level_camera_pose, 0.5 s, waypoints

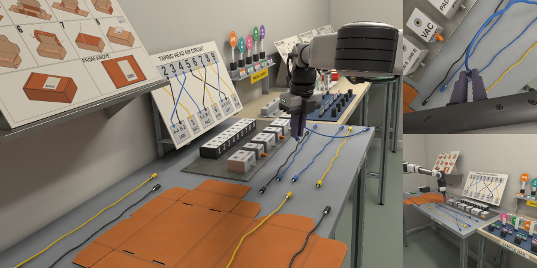R 247 356 1054, -8 99 13, 91 2 40, 10. Base. Camera 458, -3 30 95, 100 9 0
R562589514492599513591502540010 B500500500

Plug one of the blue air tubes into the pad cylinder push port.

R558587536449576540563501578000
